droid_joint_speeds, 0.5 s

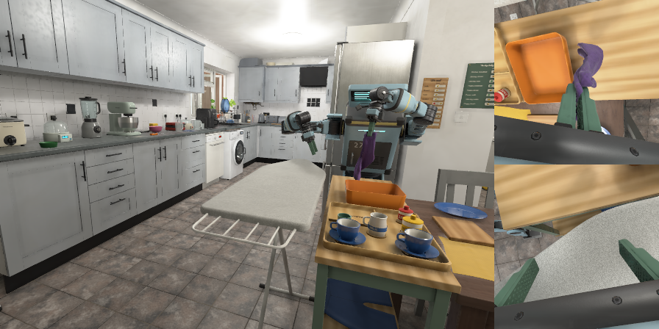R joints 113 66 -71 99 109 -91 -55, 499 -325 981, 0 39 -92, 100 0 0, 110. L joints 136 1 -79 63 93 -98 -48, 572 -45 1102, 18 -9 -98, -91 36 -20, 5. Torso joints 376. Base. Camera 2060 -177 1207, -92 -34 -20, -35 94 3

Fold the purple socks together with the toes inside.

[0.00, 0.00, 0.00, 0.00, 0.00, 0.00, 0.00, 0.00, 0.00, 0.00, 0.00, 0.00, 0.00, 0.00, 0.00, 1.00, 0.000, 0.000, 0.000, 0.000]
